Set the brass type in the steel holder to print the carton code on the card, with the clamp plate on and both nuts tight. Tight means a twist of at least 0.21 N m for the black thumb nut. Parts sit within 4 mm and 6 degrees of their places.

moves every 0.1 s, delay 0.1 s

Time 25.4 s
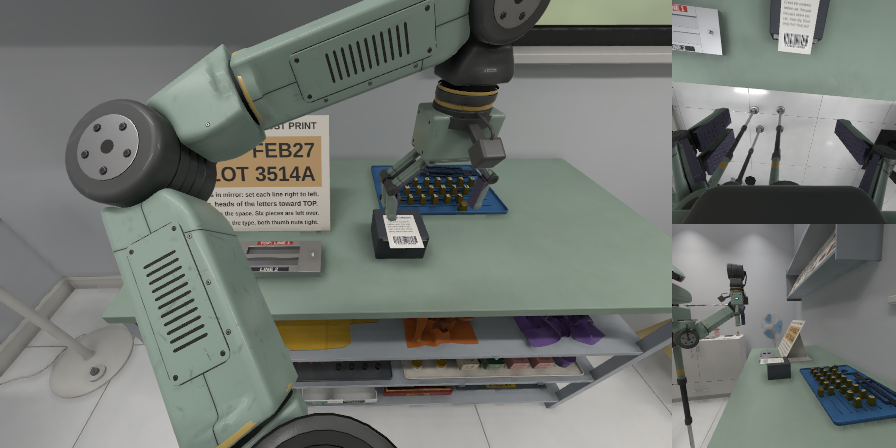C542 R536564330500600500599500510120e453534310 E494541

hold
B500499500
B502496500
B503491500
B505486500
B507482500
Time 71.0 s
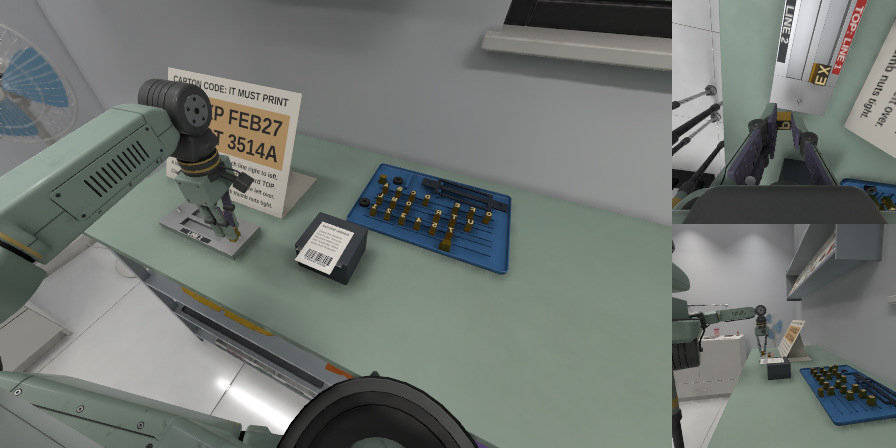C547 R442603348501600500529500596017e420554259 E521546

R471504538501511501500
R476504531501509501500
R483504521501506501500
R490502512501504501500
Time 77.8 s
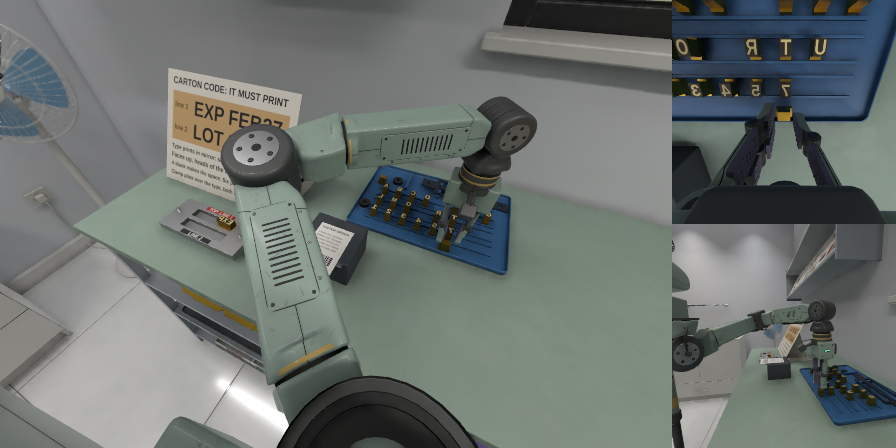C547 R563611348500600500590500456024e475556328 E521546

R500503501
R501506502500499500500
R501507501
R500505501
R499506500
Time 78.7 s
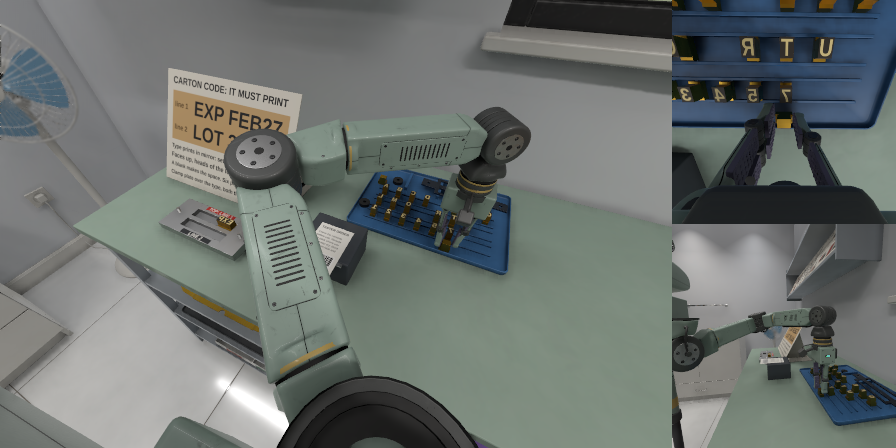C547 R563615348500600500590500457024e475558329 E521546

hold
hold
R500498500
R500486500500500500494
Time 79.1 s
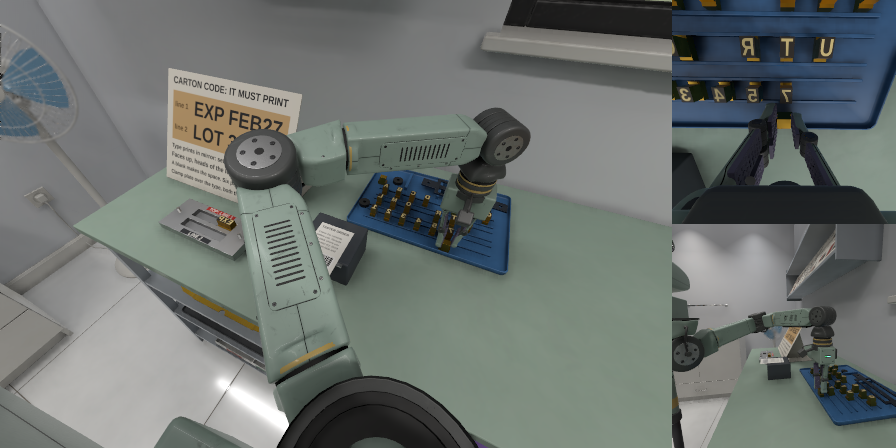C547 R563616348500600500590500457018e475558329 E521546

R500473500
R500466500
R499468500
R492471501500498500500
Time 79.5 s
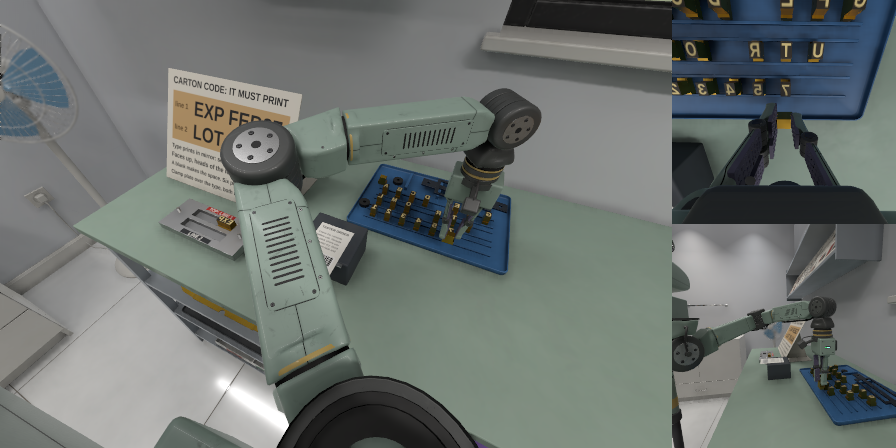C547 R563607348500600500590500457017e475554328 E521546

R482474502500494500500
R467479504499489500500
R454484507499485500500
R442490508500482500500
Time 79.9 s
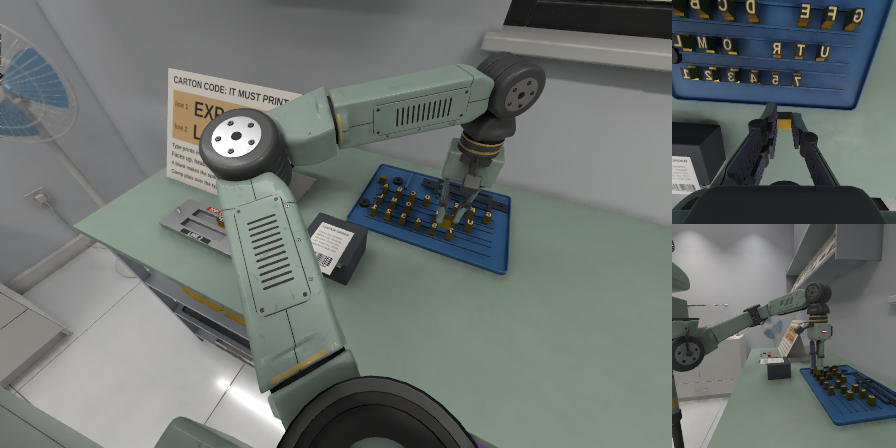C547 R556596349500600500593500465017e470549324 E521546

R438494508500480500500e455496469
R434497508500479500500
R436499508499479501500
R435500509499479501500
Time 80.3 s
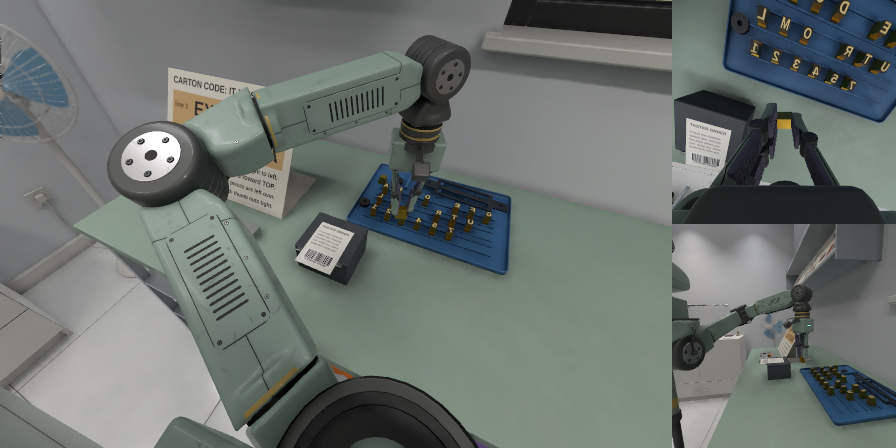C547 R531592352501600501600499492017e451548311 E521546

R435500509500479501500
R433500509500478500500
R436500508500479500500
R435500509500479501500e479500468
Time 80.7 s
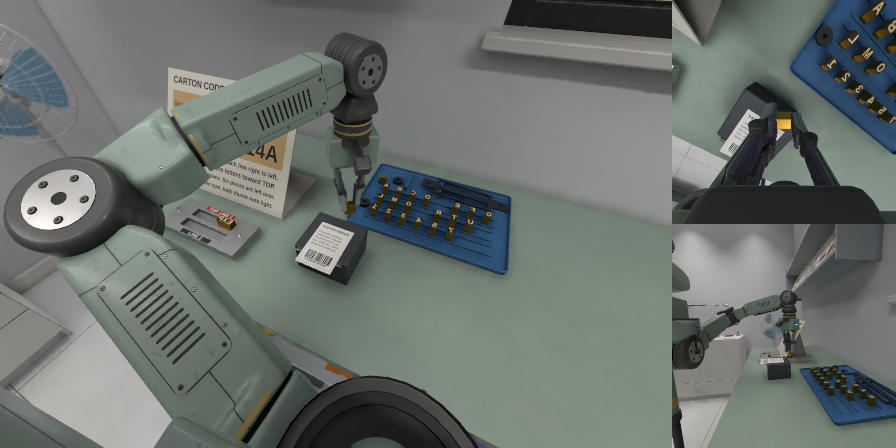C547 R504592356501600500597499523017e437550297 E521546

R435500509500479501500e483499471
R435502509500479501500e486501474
R435505509500479501500e488503477
R435508508500479501500
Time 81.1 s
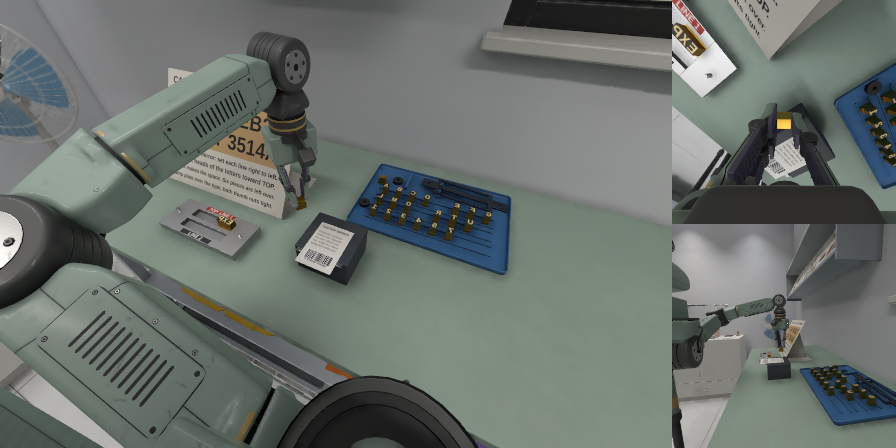C547 R476593360501600500586499551017e429551285 E521546

R435511508500479500500
R435516509500479500500
R436518509500479501500
R443517508500482501500
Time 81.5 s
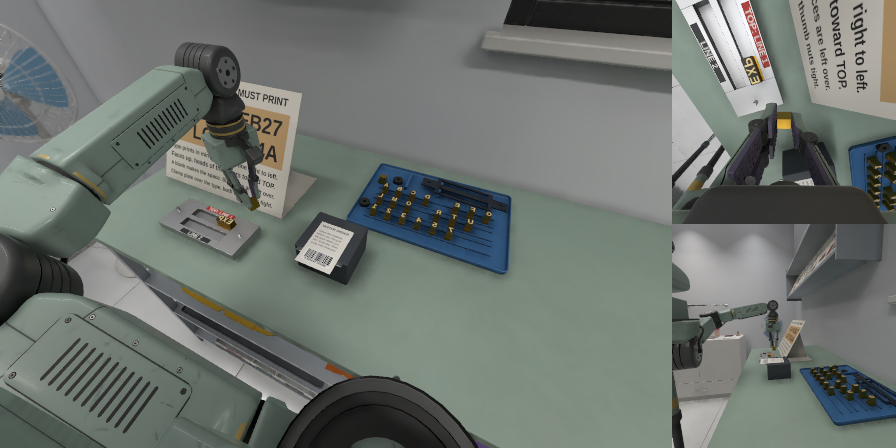C547 R449597363501600500566499575017e425554278 E521546

R453516506501485501500
R466514505501489501500
R478511504500492501500
R490505503500496501500
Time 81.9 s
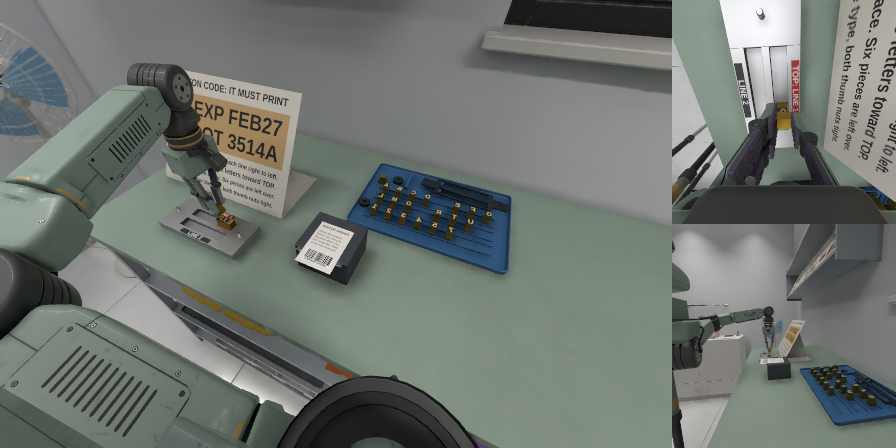C547 R428604366501600500548500588017e423558277 E521546

R497502502
hold
R500500500
hold
hold
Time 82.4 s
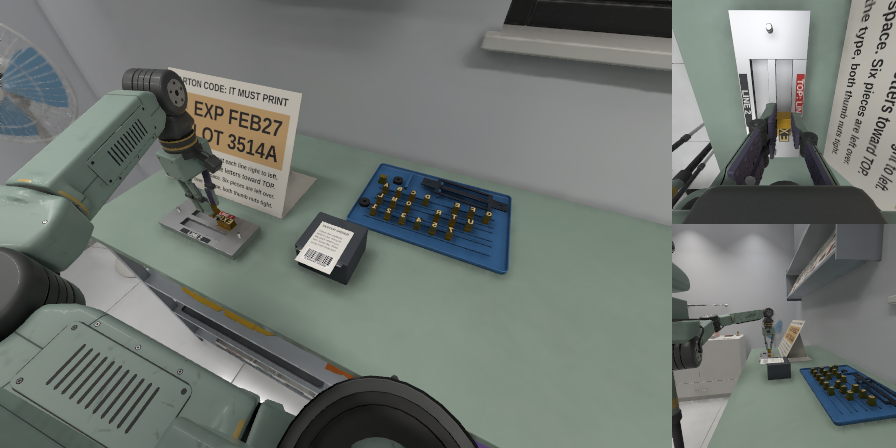C547 R425606366500600500545500589017e423558277 E521546

R501504500
R501509500
R500512500
R500510500
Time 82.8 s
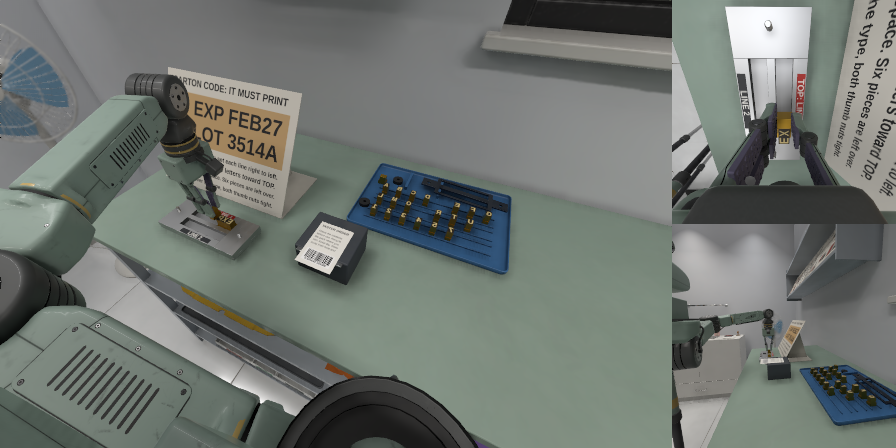C547 R426608366500600500545500589017e423559277 E521546

R500507500
R500505499
R500504499
R499503499
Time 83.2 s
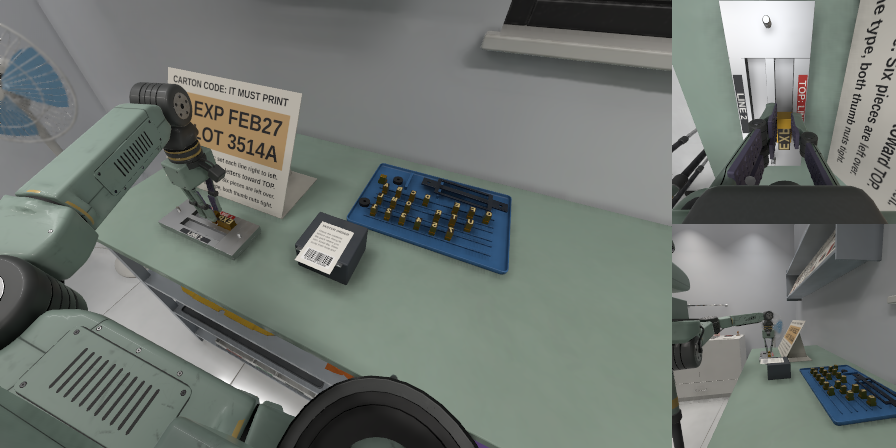C547 R426611366500600500545500589017e422561277 E521546

R499504499
R500505499
R500505499
R500504500
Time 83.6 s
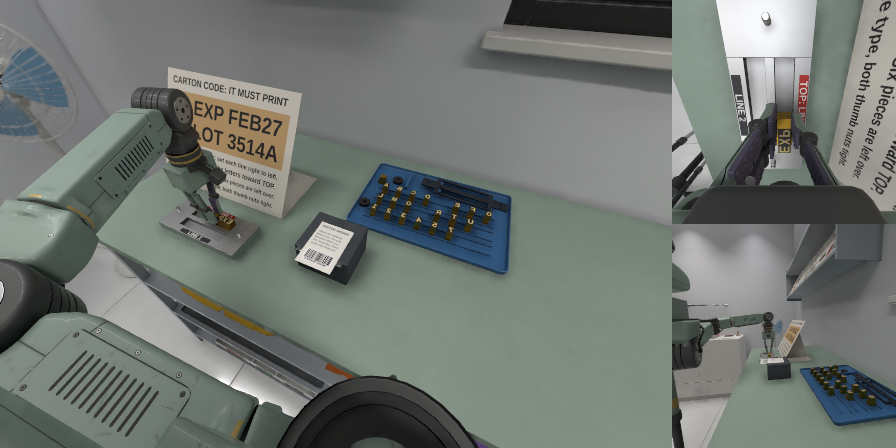C547 R426613366500600500545500589017e422562276 E521546

R501503500
R502502501
R502501501
hold
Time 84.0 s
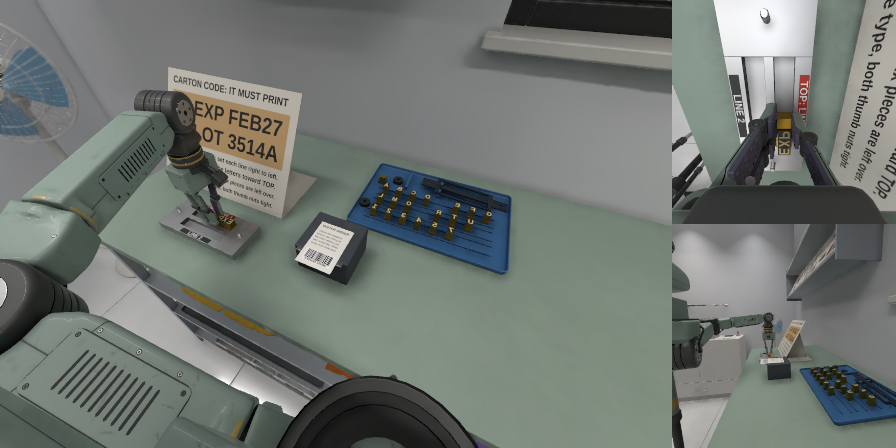C547 R426614366500600500545500589017e422562276 E521546

hold
R501501500500500500510
R501501500500500500506
hold
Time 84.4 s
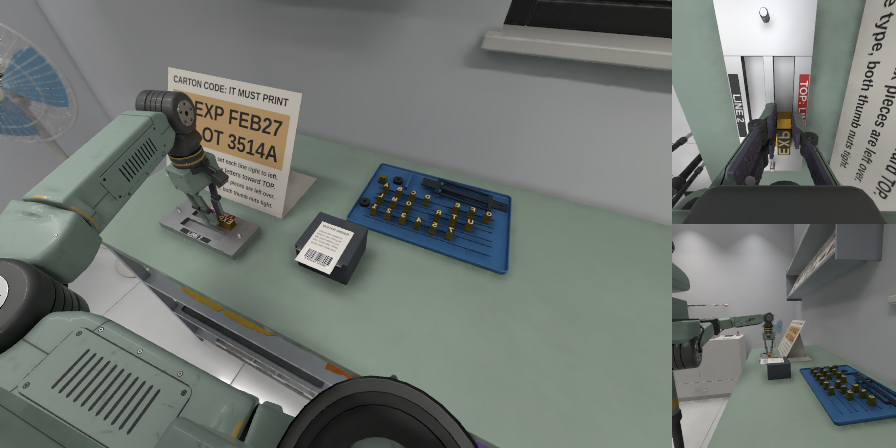C547 R426614366500600500545500589021e422562277 E521546

hold
R500498500
R500496500
R500488500
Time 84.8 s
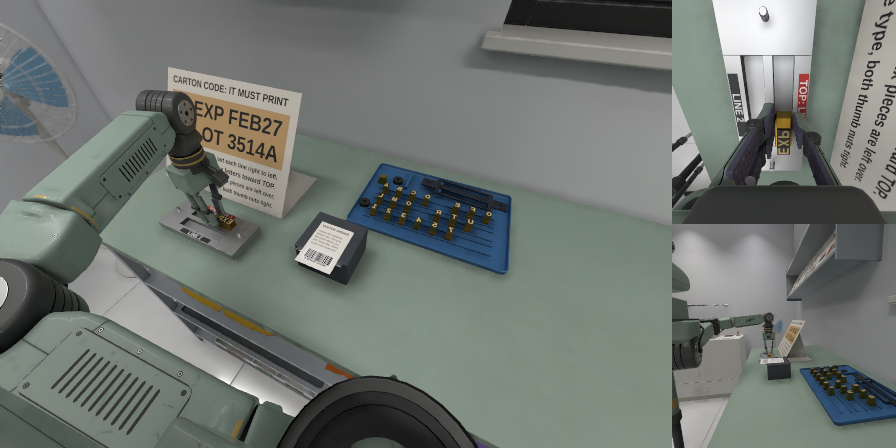C547 R426614366500600500545500589024e422562277 E521546

R500477500
R505469501
R513468501
R526474501
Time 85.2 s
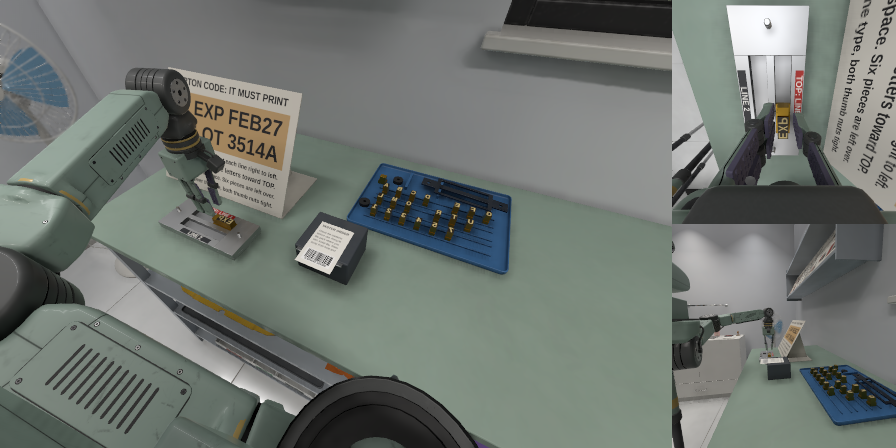C547 R428604367500600500545500589024e423558277 E521546

R541479502
R555483503
R563490503
R567495503
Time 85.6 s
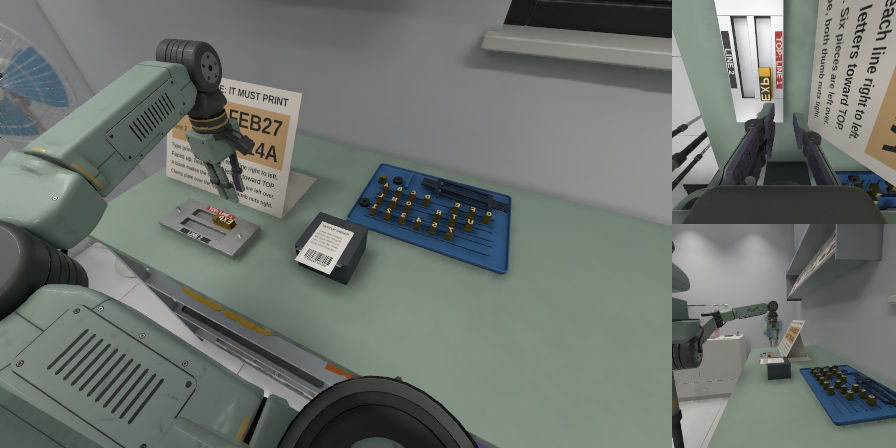C547 R446595367499600500545500589024e426553280 E521546

R569498503
R570500503500500499500
R567501503
R567500503
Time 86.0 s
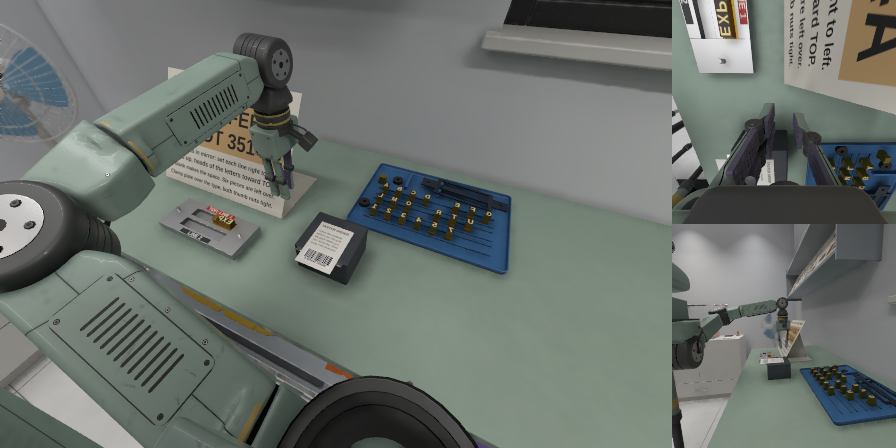C547 R475595368499600500545500590024e431549289 E521546

R569500504
R570500504e529490531
R568500503500499499500
R568500503
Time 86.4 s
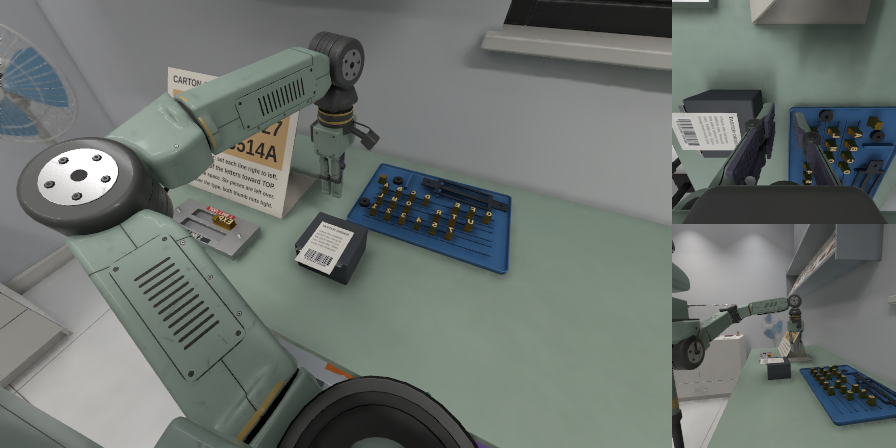C547 R503595370499600500544501590024e442546301 E521546

R569500503
R568501503
R568503503
R568507503
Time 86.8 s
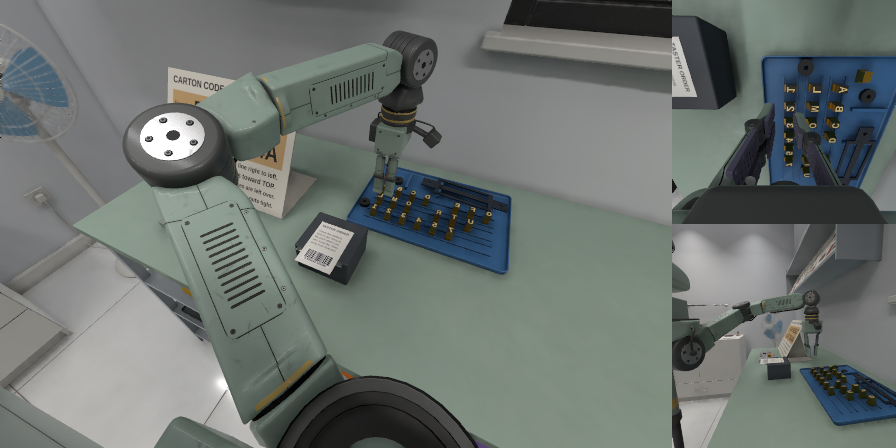C547 R532595371500600500544501590024e458544315 E521546

R569512503
R568517504
R569520504
R563521503
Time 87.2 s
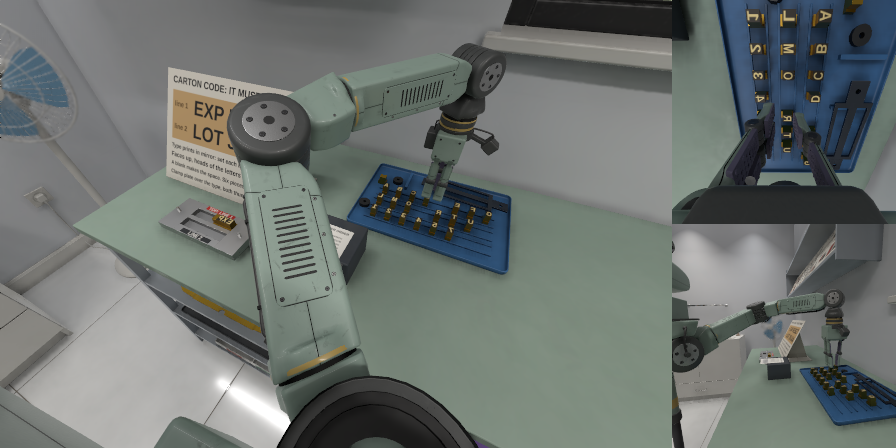C547 R560600372500600499544501590024e480546326 E521546

R556521502
R543519502
R530515503
R517510502
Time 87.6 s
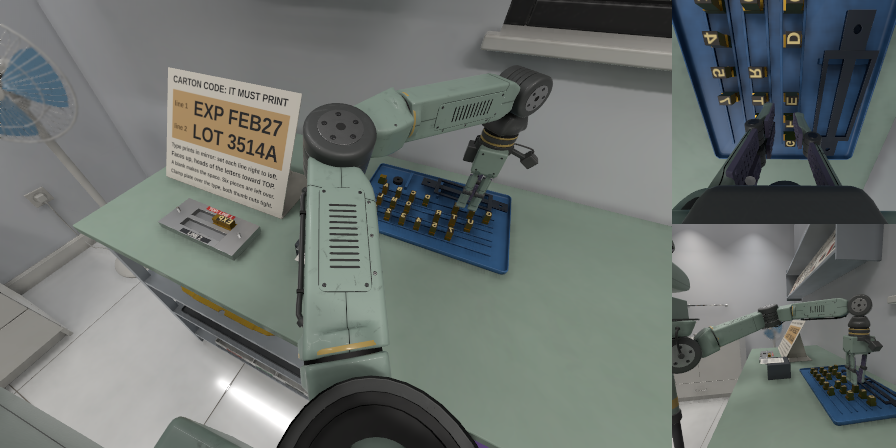C547 R582609373500600499544501590024e500551332 E521546

R508505501
hold
hold
hold
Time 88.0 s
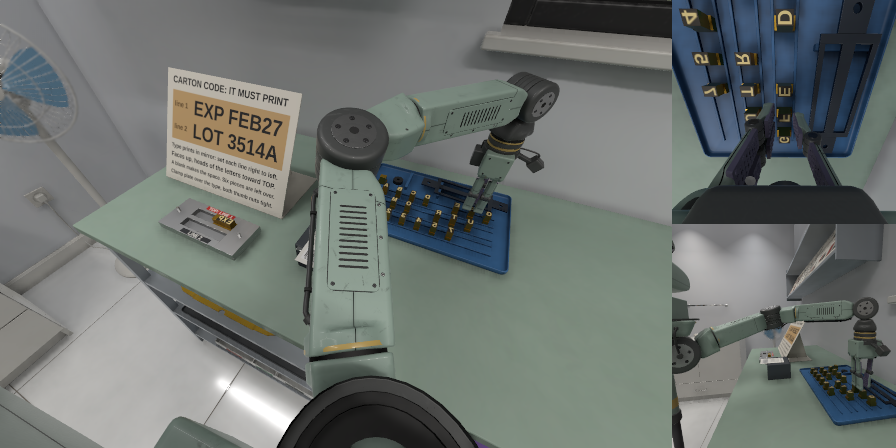C547 R585610373500600500544500590024e504553333 E521546

hold
R500505500
R500510501
R499512501
R500509500
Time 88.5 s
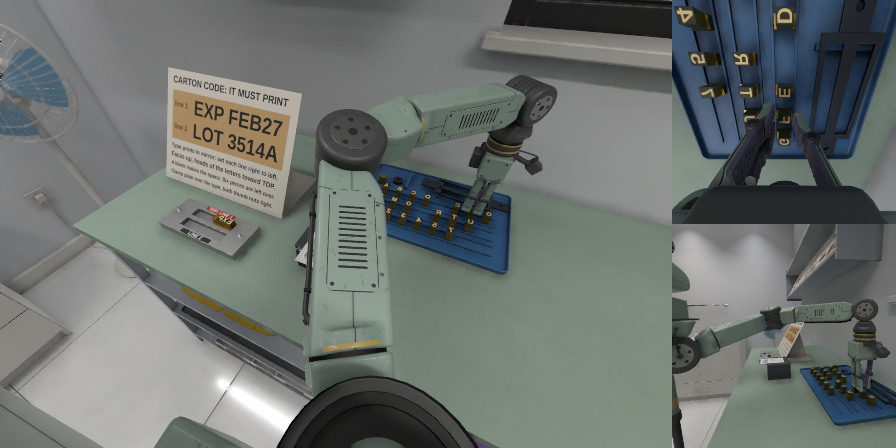C547 R585612373500600500544500590024e504554333 E521546

R500505500
R500503500500500500490
hold
hold
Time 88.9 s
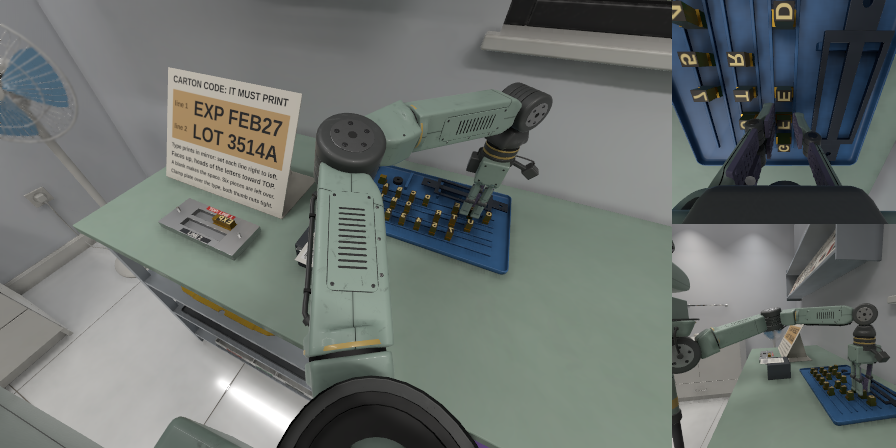C547 R585615373500600500544500590023e504555333 E521546

hold
hold
hold
R500497500500500500494
R500485500
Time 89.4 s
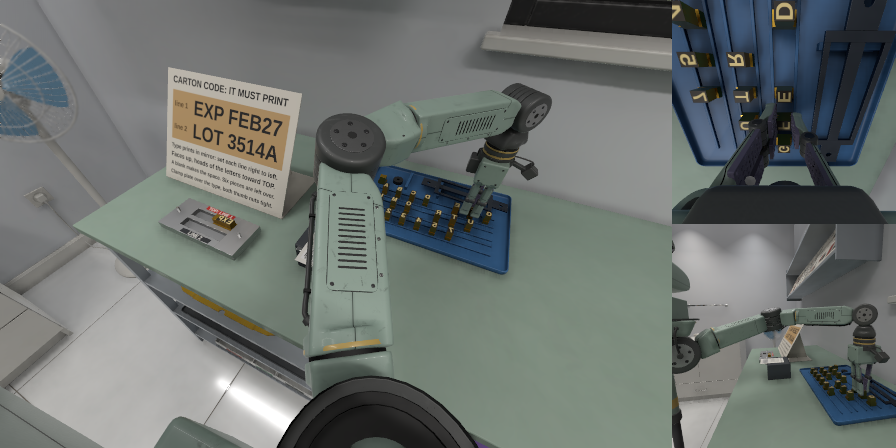C547 R585615373500600500544500590018e504555333 E521546

R500472500
R500466499
R499467500
R493471500
